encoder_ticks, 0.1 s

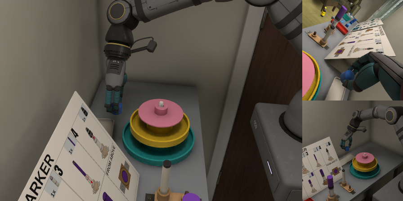R joints 20 44 15 73 28 68 -104, 550 19 159, 1 -1 -100, 12 99 -1, 23, tips 12 21 104, 18 56 105, 4 56 105. Torso joints 523. Base. Camera 442 597 593, 3 -81 -58, -100 -8 5
2275,2547,2223,2878,2369,2820,869,23,12,21,104,18,56,105,4,56,105,523,0,0,2048

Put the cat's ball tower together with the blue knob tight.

2312,2552,2251,2860,2275,3011,646,8,14,41,98,18,42,101,4,49,103,523,0,0,2048
